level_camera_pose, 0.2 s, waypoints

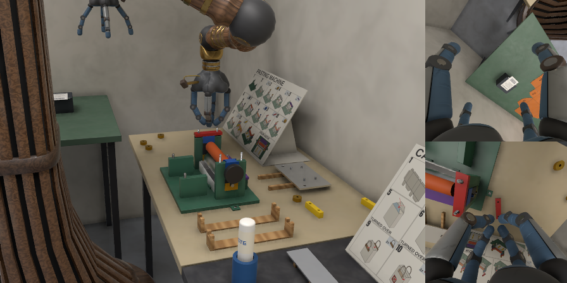R 2 457 1424, 0 100 0, 14 0 99, 18, tips 0 -19 179, 20 0 179, 0 19 179, -20 0 179. L -468 223 1950, 0 100 0, 31 0 -95, 195, tips 0 110 179, 110 0 179, 0 -110 179, -110 0 179. Base. Camera 605, 1 35 94, 100 -2 0
R500614606500600500514500599018t500500500i500500500m500500500r500500500 L383556738500600500531500405195t500500500i500500500m500500500r500500500 B500500500

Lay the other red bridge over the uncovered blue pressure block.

R500615606500600500514500599016t500500499i498500499m500498499r501500499 L383556737500600500531500405195
